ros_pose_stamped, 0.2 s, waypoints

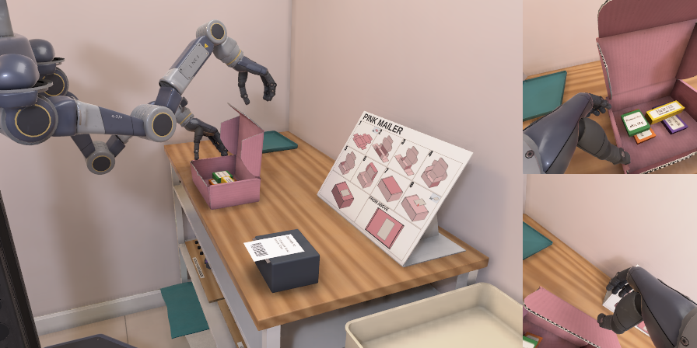R 674 45 1153, 13 0 -99, 99 3 13, 47, tips 15 16 124, 21 77 125, 4 78 125, -13 78 121, -27 80 109. L 555 184 939, 2 -47 -88, -100 -8 2, 88, tips 19 6 125, 22 -98 126, 4 -97 126, -12 -99 122, -28 -99 105. Base. Camera 241 -1146 1419, 33 87 -38, 94 -35 0
right_pose: {position: {x: 0.6741, y: 0.0453, z: 1.1529}, orientation: {x: 0.695, y: 0.717, z: 0.045, w: 0.044}}
right_gripper: {position: 0.0465}
right_thumb: {thumb_x: 0.0147, thumb_y: 0.0160, thumb_z: 0.1245}
right_index: {index_x: 0.0209, index_y: 0.0772, index_z: 0.1254}
right_middle: {middle_x: 0.0044, middle_y: 0.0778, middle_z: 0.1250}
right_ring: {ring_x: -0.0126, ring_y: 0.0784, ring_z: 0.1213}
right_little: {little_x: -0.0274, little_y: 0.0802, little_z: 0.1091}
left_pose: {position: {x: 0.5553, y: 0.1843, z: 0.9387}, orientation: {x: 0.713, y: -0.657, z: 0.173, w: 0.171}}
left_gripper: {position: 0.0880}
left_thumb: {thumb_x: 0.0194, thumb_y: 0.0056, thumb_z: 0.1248}
left_index: {index_x: 0.0224, index_y: -0.0976, index_z: 0.1259}
left_middle: {middle_x: 0.0041, middle_y: -0.0974, middle_z: 0.1255}
left_ring: {ring_x: -0.0121, ring_y: -0.0986, ring_z: 0.1218}
left_little: {little_x: -0.0280, little_y: -0.0988, little_z: 0.1052}
base: {forward: 0.0000, left: 0.0000, turn_left: 0.000}

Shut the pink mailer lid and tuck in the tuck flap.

right_pose: {position: {x: 0.6830, y: 0.0445, z: 1.1369}, orientation: {x: 0.699, y: 0.714, z: 0.017, w: 0.015}}
right_thumb: {thumb_x: 0.0147, thumb_y: 0.0155, thumb_z: 0.1242}
right_index: {index_x: 0.0218, index_y: 0.0775, index_z: 0.1256}
right_middle: {middle_x: 0.0043, middle_y: 0.0770, middle_z: 0.1249}
right_ring: {ring_x: -0.0127, ring_y: 0.0785, ring_z: 0.1213}
right_little: {little_x: -0.0272, little_y: 0.0799, little_z: 0.1092}
left_pose: {position: {x: 0.5536, y: 0.1809, z: 0.9261}, orientation: {x: 0.712, y: -0.660, z: 0.168, w: 0.169}}
left_gripper: {position: 0.0732}
left_thumb: {thumb_x: 0.0154, thumb_y: -0.0025, thumb_z: 0.1257}
left_index: {index_x: 0.0204, index_y: -0.0946, index_z: 0.1259}
left_middle: {middle_x: 0.0041, middle_y: -0.0964, middle_z: 0.1255}
left_ring: {ring_x: -0.0121, ring_y: -0.0979, ring_z: 0.1216}
left_little: {little_x: -0.0279, little_y: -0.0990, little_z: 0.1051}
base: {forward: 0.0001, left: -0.0001, turn_left: 0.000}
